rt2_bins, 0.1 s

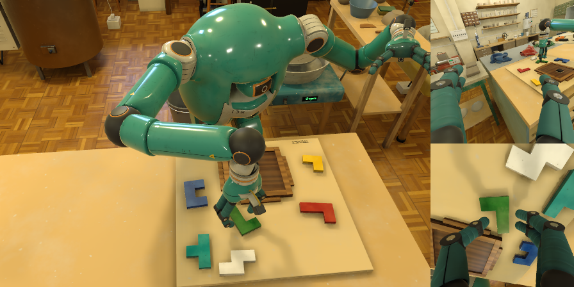R 558 -231 52, -1 0 -100, 10 -99 0, 45, tips 0 -32 145, 12 30 146, -12 30 146. L 406 315 228, 75 -66 -7, -65 -72 -23, 126, tips 0 75 145, 12 -74 147, -12 -74 147. Base. Camera 950 -445 745, -65 25 -71, 37 93 0

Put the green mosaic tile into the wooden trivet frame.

0 128 128 128 128 128 128 165 128 128 128 128 128 128 128 128 128 128 128 128 128 128 128 0 128 128 128 128 128 128 128 128 128 128 128 128
